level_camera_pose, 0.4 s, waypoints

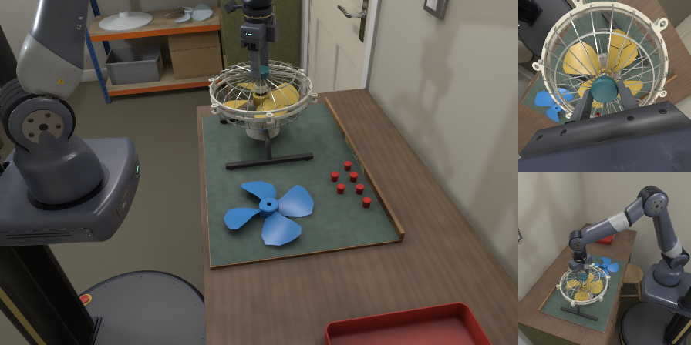R -16 421 912, 0 100 0, 37 0 93, 47. Base. Camera 1465, -3 64 77, 100 4 0
R496605478500600500537500593047 B500500500

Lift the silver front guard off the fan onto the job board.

R502595473501600500535499594037
